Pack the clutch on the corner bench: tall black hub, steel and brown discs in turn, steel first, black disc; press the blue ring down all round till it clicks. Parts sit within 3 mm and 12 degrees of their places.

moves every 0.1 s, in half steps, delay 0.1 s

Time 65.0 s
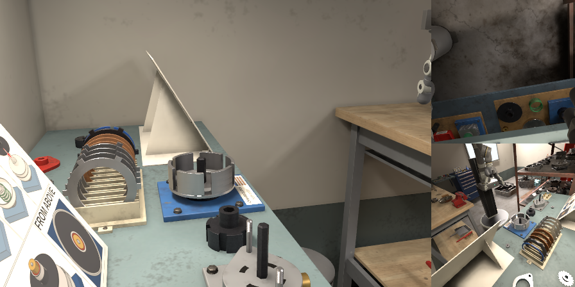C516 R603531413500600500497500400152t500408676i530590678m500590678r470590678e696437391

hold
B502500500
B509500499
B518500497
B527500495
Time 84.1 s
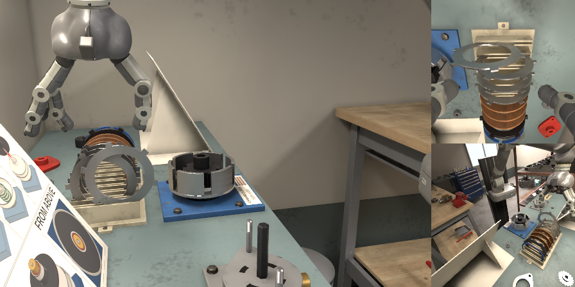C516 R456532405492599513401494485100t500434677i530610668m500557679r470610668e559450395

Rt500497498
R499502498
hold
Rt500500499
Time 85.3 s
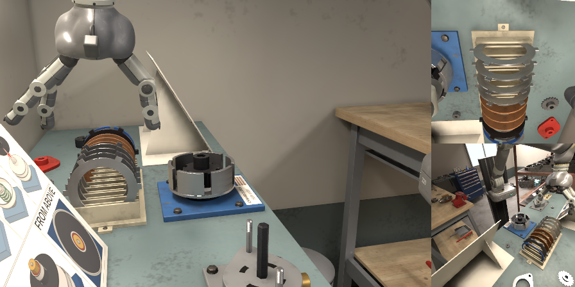C516 R454535403489597522402493482147t500415676i530624657m500585678r470624657e559450393

R496548493515496504500
R498558493515496506500
R499556496513498506500
R501546498508498502500
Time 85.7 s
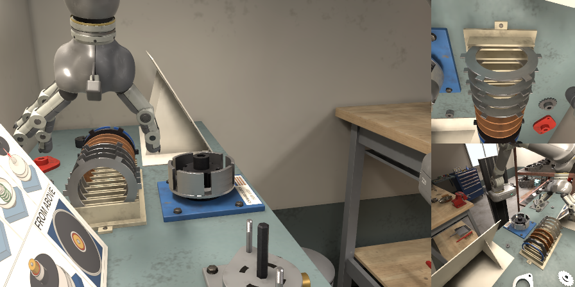C516 R454547402486594531403492479149t500412676i530624657m500585678r470624657e557451389

R499534502504498501500
R502520501
R502508501
R500502500
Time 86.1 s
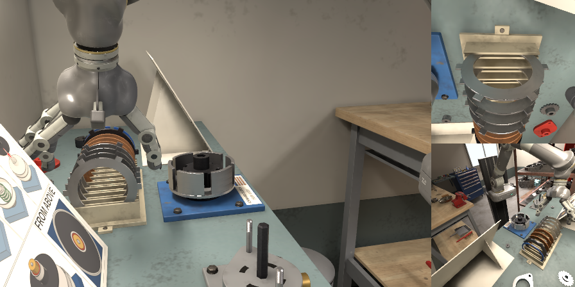C516 R454551403485594532403492478149t500412676i530624657m500585678r470624657e556452388

hold
hold
hold
R498514499501500498500t500502500m500498500
R496532499502500494500t500506501i500498502m500493502r500498502
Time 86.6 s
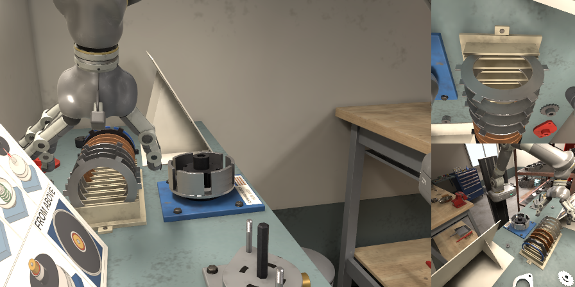C516 R454553403486594532403493478147t500413676i530624657m500584678r470624657e556453388

R494546498502500492500t500502501i500501500m500498501r500501500
R494548500500500492500t500505502i500497503m500493502r500497503
R498536501500500494500t500505500i500501499m500496499r500501499
R500520500t500510499m500492498
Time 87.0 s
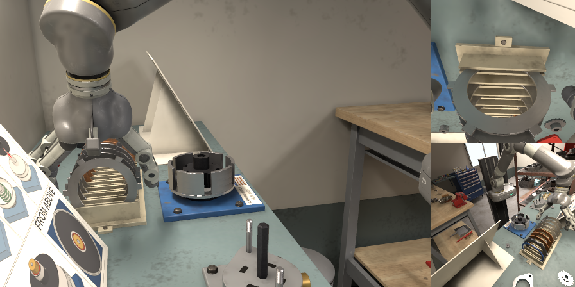C516 R452562403492594533402499479134t500419677i530623659m500576680r470623659e549458387

R501506498i500502498m500493498r500502498
Rt500508499m500491499
Rt500497500i500501499m500497501r500501499
Rt500501502i500499501m500491503r500499501
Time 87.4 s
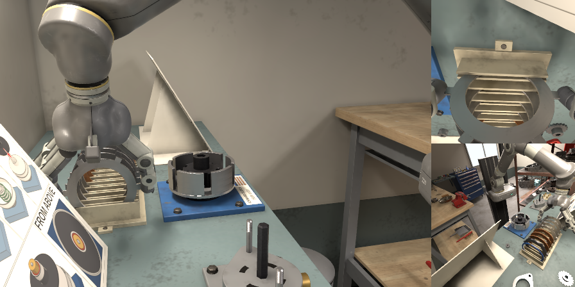C516 R452563402491594533402499478128t500423676i530622659m500574677r470622659e549459387

Rt500506503i500495504m500485503r500495504
Rt500509502i500491507r500491507
Rt500512502i500491507m500485501r500491507
R501496502t500512501i500492506r500492506
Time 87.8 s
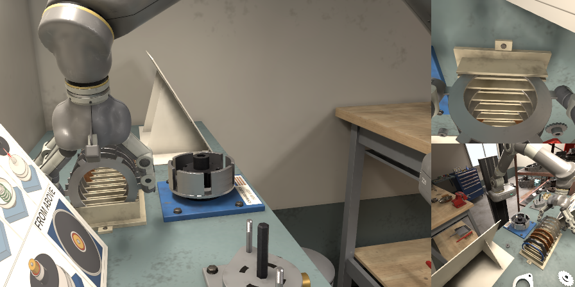C516 R453562402491594533402499478126t500422677i530615665m500571679r470615665e549459387

R500486500i500492505r500492505
R500464500i500493504m500484501r500493505
R500440500i500494504r500494504
R500418500i500493504r500495503
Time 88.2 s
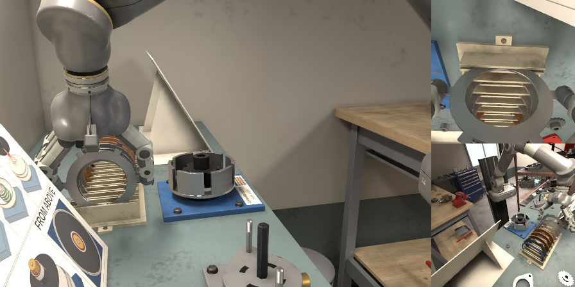C516 R453553402491594533402498478126t500423676i530606671m500572679r470606672e551457387

R500406500498502499500r500499500
R501408502490504499500t500510502i500497502r500500499
R506420510479506501500i500497501r500498501
R516446517470508502500r500495503
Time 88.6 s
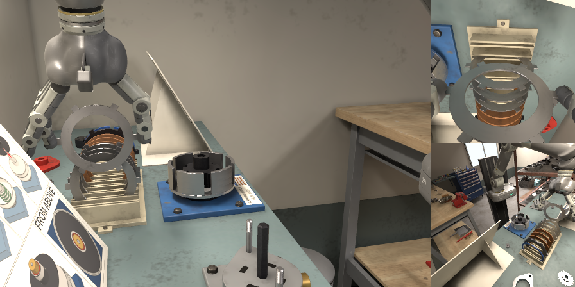C516 R453534403491597522402495482126t500423676i530600674m500572678r470603672e556452390

R529470524465510501500i500499500r500494503
R538488529463510500500i500497501r500496502
R542496534462510502500
R546500535462510502500i500496502r500498501
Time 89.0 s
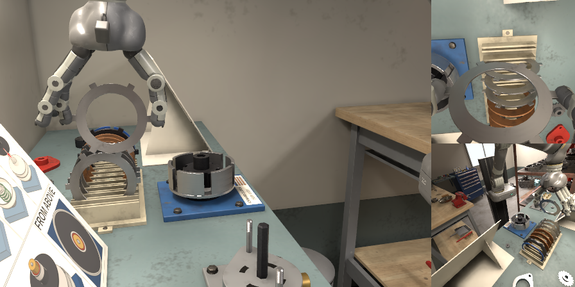C516 R461532408491600499401491490126t500422676i530597675m500572678r470599675e564447401

R546500535462510502500
R547502533462510502500
R547502533463510500500
R546502535463508500500
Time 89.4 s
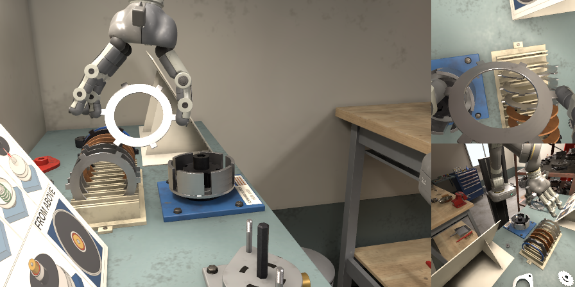C516 R471532415489595472401488500126t500422676i530595676m500571678r470597676e572444410

R546504535462508502500
R547504533462510502500
R547504533463510500500
R547506533463510500500
